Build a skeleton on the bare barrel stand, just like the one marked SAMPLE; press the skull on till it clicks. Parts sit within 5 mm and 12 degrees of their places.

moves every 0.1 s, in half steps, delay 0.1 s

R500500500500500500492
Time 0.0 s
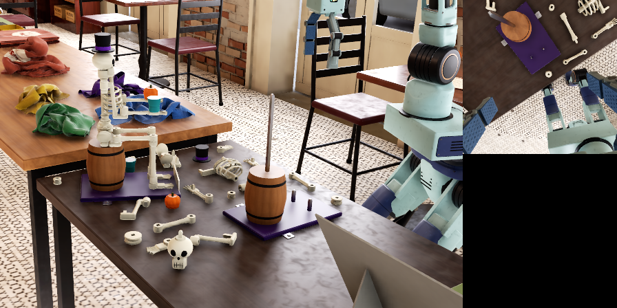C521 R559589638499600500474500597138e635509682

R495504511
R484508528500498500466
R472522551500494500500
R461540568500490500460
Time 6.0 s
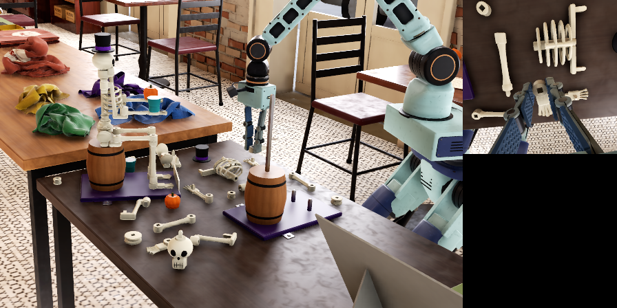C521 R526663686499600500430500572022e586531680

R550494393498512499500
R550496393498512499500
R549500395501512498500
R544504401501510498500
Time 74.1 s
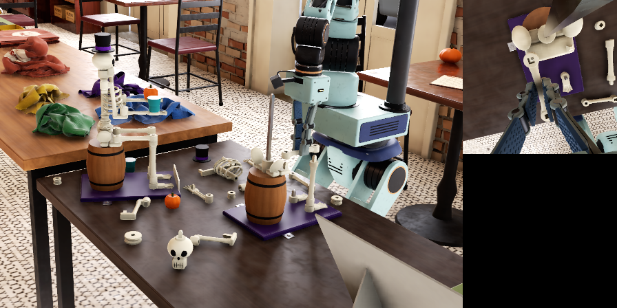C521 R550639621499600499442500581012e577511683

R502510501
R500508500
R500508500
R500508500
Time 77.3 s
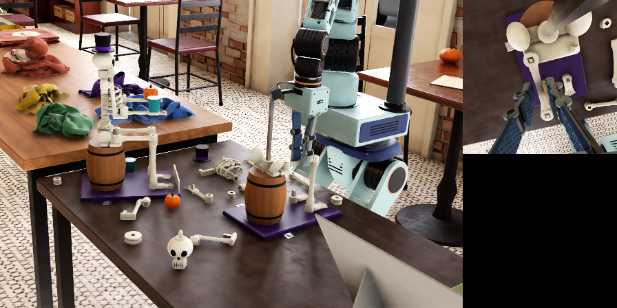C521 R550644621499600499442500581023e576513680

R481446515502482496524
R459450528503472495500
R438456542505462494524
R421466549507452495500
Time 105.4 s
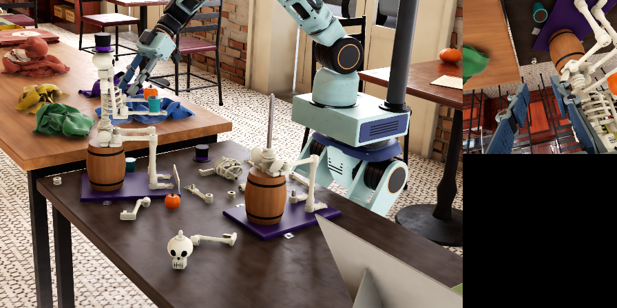C521 R431631702453572449573499432039e523533691

R426588442502504501500e447570475
R428582438e455570475
R431580433e458572476
R430580430499502502500e462576478
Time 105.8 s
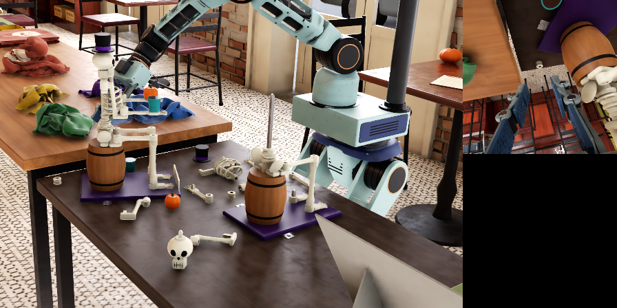C521 R415650690452572450572499430039e511549686

R429580428e464582479
R434574431
R442566434
R457550449
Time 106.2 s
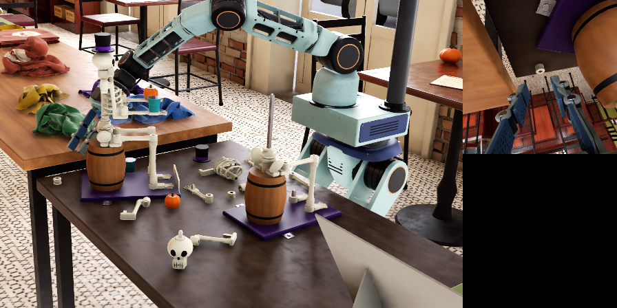C521 R400667676452572450571499430039e502566683

R470536462
R483520476
hold
hold
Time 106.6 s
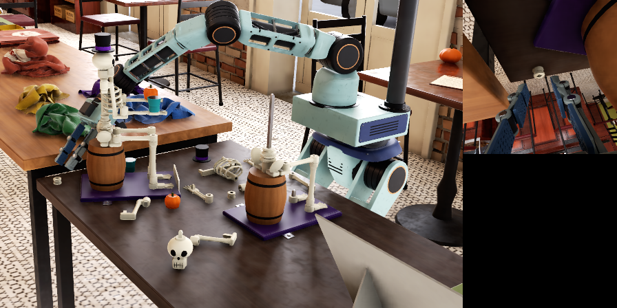C521 R394673670452572450571499430039e499576682

hold
hold
hold
R495516493502500501500
R488532487
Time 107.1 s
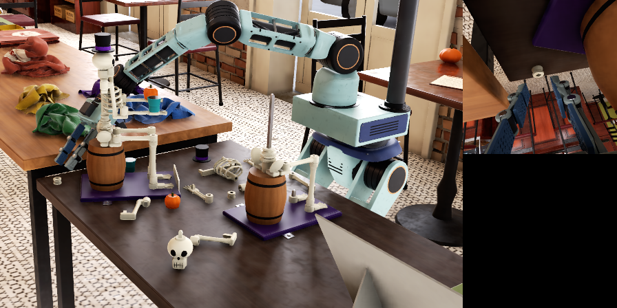C521 R395673670451572450571499430039e499576682

R483540480502500501500
R481534481
R485524486
R489516490
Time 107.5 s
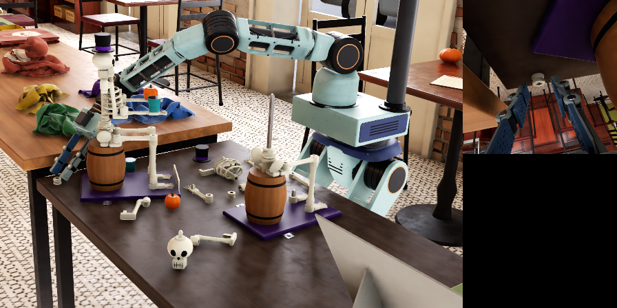C521 R391680666451572451571501430039e498583682

R494508495
hold
hold
R500500500500500500461
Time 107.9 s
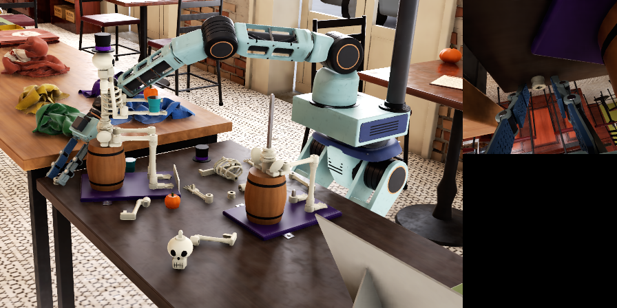C521 R390682665451572451571501430039e497586682

hold
hold
hold
hold
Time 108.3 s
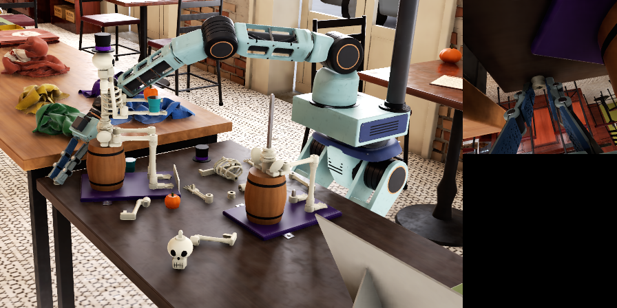C521 R390682665451572451571501430022e497586682

hold
hold
hold
R501482503e505490491
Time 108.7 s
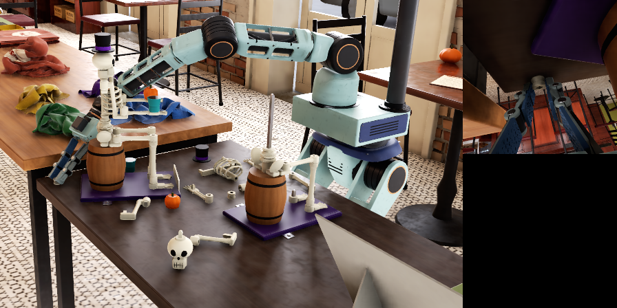C521 R390682665451572451571501430021e497586682

R504460505500498500500
R519440516501494498500
R535428532501488498500
R557422547500480500500
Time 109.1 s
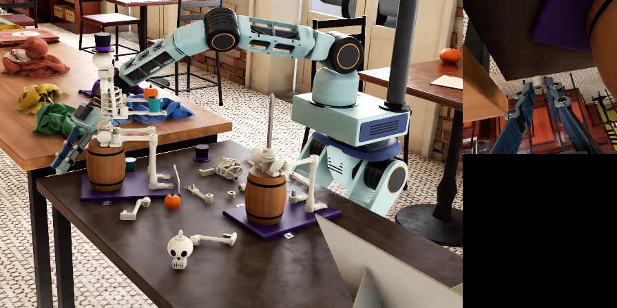C521 R392673668452572450573501431021e499580681

R575426556500474500500e519426521
R585428562499472497500e519432525
R586434560499470497500e517440533
R589436563501466498500e517446538
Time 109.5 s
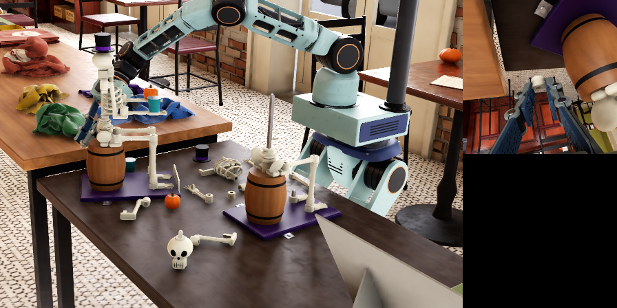C521 R408657680461572443584501445021e503564685

R592438561499464497500e516454540
R593438559499462497500e514460539
R594438557499460497500e514464539
R595438555499458497500e515466537
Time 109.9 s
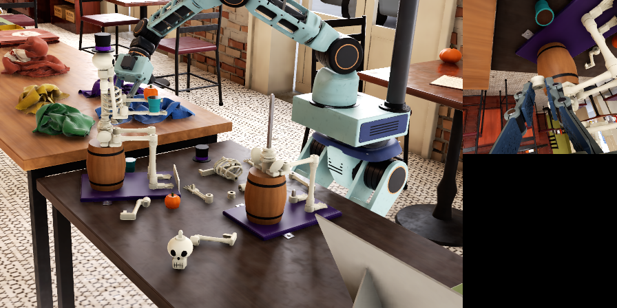C521 R428643693477572435595502468021e507552693

R596438554501458498500e515470532
R600436551501456498500
R602436546499456497500
R603436539499454497500
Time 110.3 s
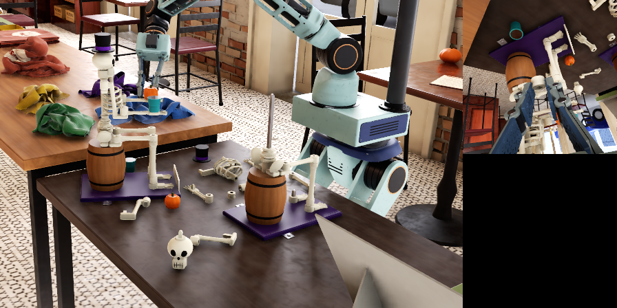C521 R449630704497573431600502498021e511544699

R603436535499454497500
R605434527502454496500e540456518
R608434517502452496500e548450511
R609434502501452498500e555450494
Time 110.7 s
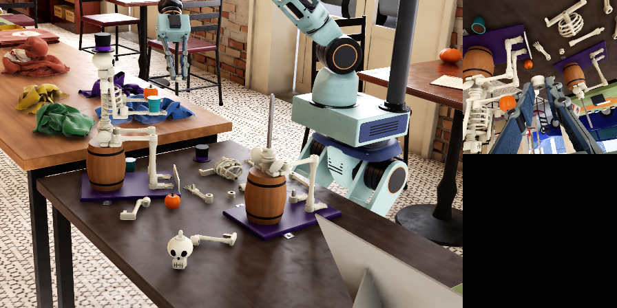C521 R471616711520573435595501530021e519535703

R608434486499452497500
R602438463499454497500
R594444443499454497500
R584452424501454498500
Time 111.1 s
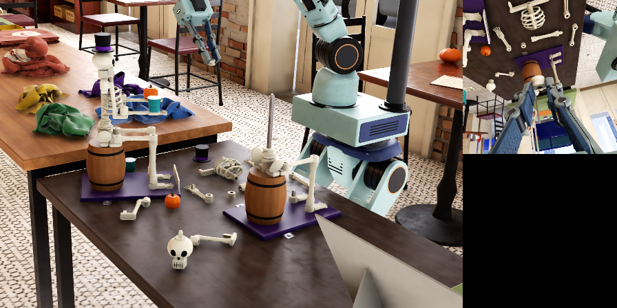C521 R494602706540573445580502560021e533523701

R572460409501456498500
R560466396501456498500
R549474390499458497500
R542480382499460497500
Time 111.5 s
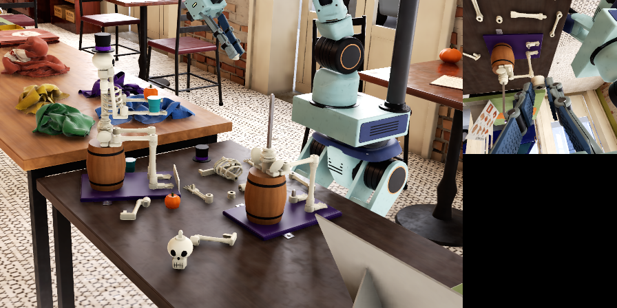C521 R509594685556573461556500583021e550515696

R536484381499462497500
R530488380498464499500
R524494378498466499500
R523498377500470500500
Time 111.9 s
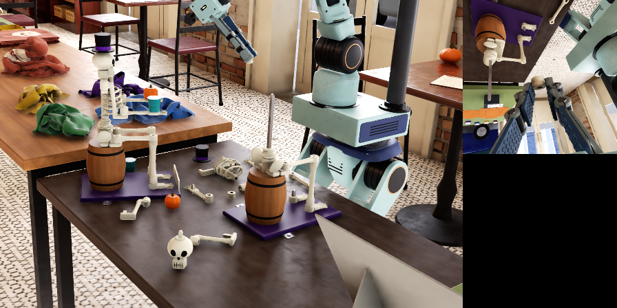C521 R516591660565573479531500595021e554515689

R520502378498472499500e487524437
R515506379497474501500e484532431
R511512387498478499500
R509516403498484499500
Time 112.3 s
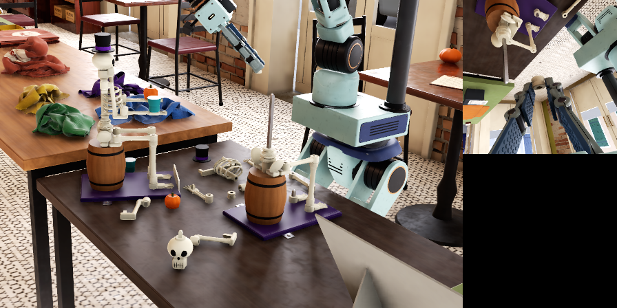C521 R520591634568573494509499600021e551520675

R505520424498490499500
R502522447497494501500
R500522469
R500514487
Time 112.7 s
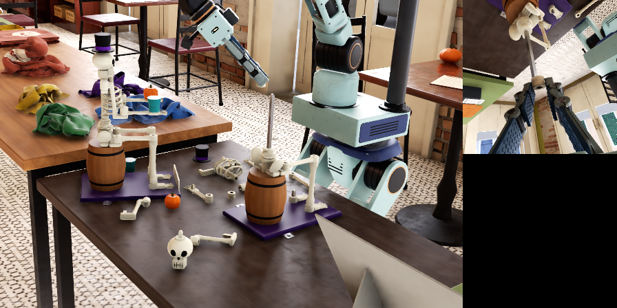C521 R521596619569573499501500600021e547528665

hold
hold
hold
R519502498501498498500
R535504498
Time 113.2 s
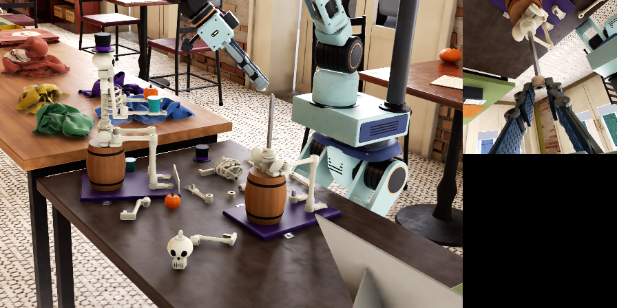C521 R521597618569573499502500600021e546528664

R535506498
R522506500501500498500
R512506499
hold
